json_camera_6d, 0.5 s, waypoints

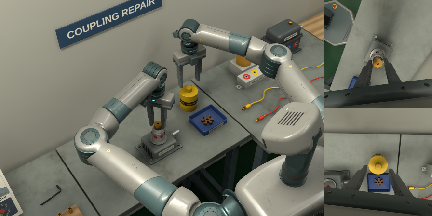R 114 -114 1814, 4 69 72, 89 -36 29, 70. L -16 61 1664, 3 69 73, -94 -23 26, 37. Base. Camera 1394, -3 -69 -72
{"right": {"position": [0.114, -0.114, 1.814], "rotation": [-0.459, -0.632, 0.625, 0.887, -0.357, 0.292], "gripper": 0.070}, "left": {"position": [-0.016, 0.061, 1.664], "rotation": [-0.352, 0.688, -0.635, -0.935, -0.234, 0.265], "gripper": 0.037}, "base": [0.000, 0.000, 0.000]}

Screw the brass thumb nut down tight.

{"right": {"position": [0.114, -0.114, 1.814], "rotation": [-0.459, -0.632, 0.625, 0.887, -0.357, 0.292], "gripper": 0.070}, "left": {"position": [-0.016, 0.063, 1.665], "rotation": [0.617, 0.559, -0.554, -0.787, 0.464, -0.408], "gripper": 0.037}, "base": [0.000, 0.000, 0.000]}
